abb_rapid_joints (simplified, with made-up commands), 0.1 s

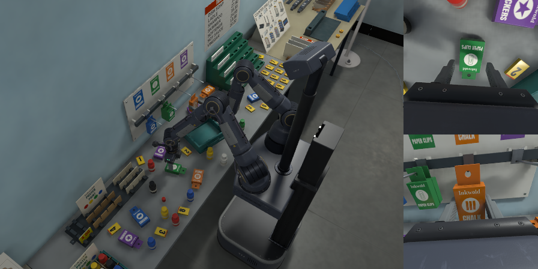R joints -27 60 -9 119 21 -85 -13, 572 -65 184, 100 1 0, 1 -100 0, 53. L joints -29 53 -54 100 32 43 -15, 479 261 65, 0 0 -100, 30 -95 0, 64. Torso joints 512. Base. Camera -203 1014 1533, 35 -53 -77, -83 -56 0
T_ROB_R: MoveAbsJ [-26.5,59.5,-9.4,118.8,21.3,-85.0,-13.2], v10, fine, tool0;
T_ROB_R: g_MoveTo 52.8;
T_ROB_L: MoveAbsJ [-29.3,53.5,-54.4,99.5,31.7,42.8,-15.3], v10, fine, tool0;
T_ROB_L: g_MoveTo 63.8;
Set_torso [511.6];
Set_base [0.0,0.0,0.0];

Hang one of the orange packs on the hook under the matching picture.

T_ROB_R: MoveAbsJ [-26.3,59.6,-9.6,117.5,21.0,-83.9,-13.5], v60, fine, tool0;
T_ROB_R: g_MoveTo 49.9;
T_ROB_L: MoveAbsJ [-28.9,53.8,-53.9,99.6,32.0,42.3,-15.5], v20, fine, tool0;
Set_base [-0.1,0.0,0.0];
